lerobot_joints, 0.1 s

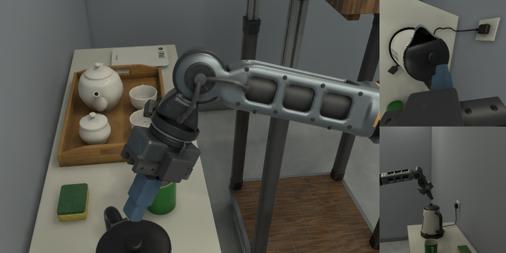R joints 31 105 84 70 100 76 54, 640 -687 296, 26 -46 -85, 32 -79 53, 0. Torso joints 228. Camera 1065 -658 756, -80 10 -59, 12 99 0
{"j1.pos": 30.9, "j2.pos": 104.6, "j3.pos": 83.9, "j4.pos": 69.6, "j5.pos": 99.5, "j6.pos": 76.5, "j7.pos": 53.9, "grip.pos": 0, "t1.pos": 227.6}

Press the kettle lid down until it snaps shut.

{"j1.pos": 28.5, "j2.pos": 102.7, "j3.pos": 83.6, "j4.pos": 70.8, "j5.pos": 99.3, "j6.pos": 74.3, "j7.pos": 55.7, "grip.pos": 0, "t1.pos": 227.7}
